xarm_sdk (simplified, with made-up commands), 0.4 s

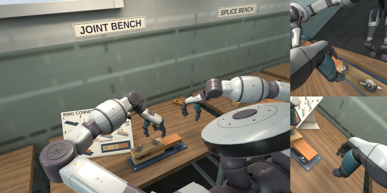R 648 -256 1038, 0 0 -100, 97 26 0, 60, tips 22 17 154, 34 98 155, 9 98 155. L 632 17 1016, 1 -3 -100, 56 83 -2, 45, tips 21 -13 153, 22 -102 155, 9 -54 92. Base. Camera -76 387 1702, 80 -37 -48, -45 -89 -7
right.set_servo_cartesian([648.0, -256.5, 1038.1, -179.8, -0.1, 105.2])
right.set_gripper_position(431)
right.move_thumb(21.5, 17.3, 153.7)
right.move_index(33.5, 97.9, 154.8)
right.move_middle(8.9, 98.3, 154.8)
left.set_servo_cartesian([632.0, 16.5, 1015.9, -178.8, 1.3, 146.1])
left.set_gripper_position(323)
left.move_thumb(21.1, -12.6, 153.4)
left.move_index(21.8, -102.4, 154.7)
left.move_middle(8.9, -53.9, 91.8)
base.move(0.0, 0.0, 0.0)

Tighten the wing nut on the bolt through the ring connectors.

right.set_servo_cartesian([647.7, -256.3, 1038.6, -179.8, 0.0, 105.2])
right.set_gripper_position(433)
right.move_thumb(21.8, 17.0, 153.8)
right.move_index(33.5, 97.8, 154.8)
right.move_middle(8.8, 98.4, 154.7)
left.set_servo_cartesian([594.2, 16.2, 1076.4, -178.8, 1.3, 146.0])
left.set_gripper_position(324)
left.move_thumb(21.1, -13.1, 153.4)
left.move_index(21.8, -103.0, 154.7)
left.move_middle(8.9, -54.6, 92.7)
base.move(-0.1, 0.2, 0.0)
